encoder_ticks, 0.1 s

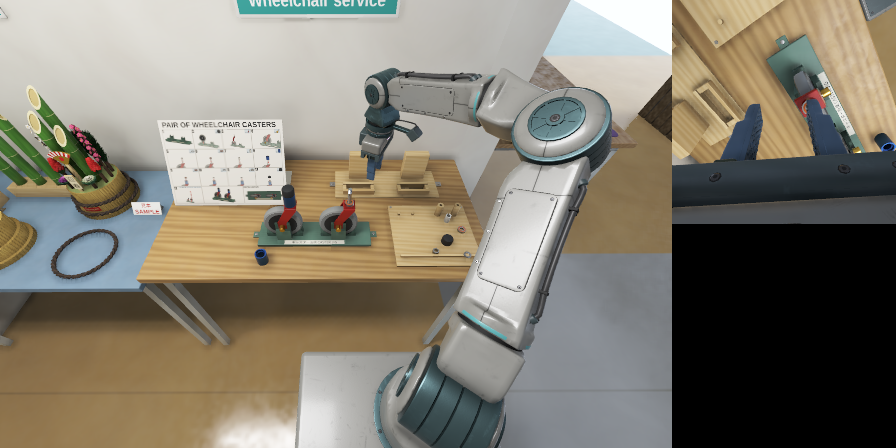R joints 35 50 66 88 -48 73 -26, 615 46 274, 0 0 -100, -90 44 0, 40. Torso joints 601. Base. Head 0 51. Camera -1 151 799, 63 0 -78, 0 -100 0
2444,2622,2804,3051,1505,2881,1756,40,601,0,0,2048,2048,2628

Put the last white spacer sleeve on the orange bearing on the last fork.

2515,2645,2806,3028,1487,2891,1630,35,600,0,0,2048,2048,2628
